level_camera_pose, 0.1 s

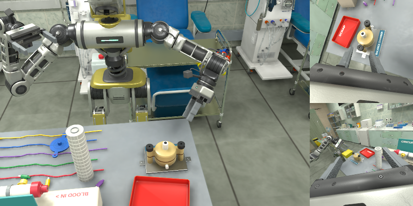R -422 468 956, 77 13 -63, -63 -1 -78, 110. L 109 685 808, -48 74 -46, -16 45 88, 45. Camera 867, -1 61 79, 100 2 0
R395617489577513437437499422110 L527671452452574454484545588045

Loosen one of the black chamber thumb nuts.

R395617489577513437437499423110 L525673448462585464503540591045
